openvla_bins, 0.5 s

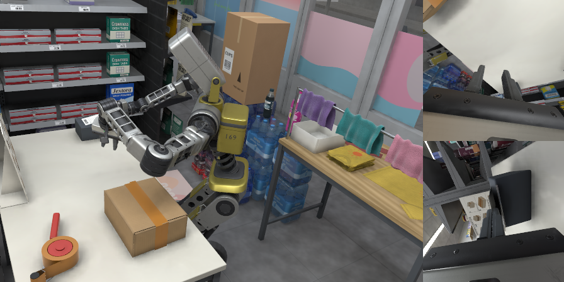R -547 -129 1981, -85 30 -43, 3 84 54, 0. L -394 15 1487, -18 62 76, -96 -27 0, 36. Base. Camera 956, 12 -88 -46

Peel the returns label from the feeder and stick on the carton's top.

128 126 126 131 131 124 0 128 128 128 128 128 128 83 128 128 128
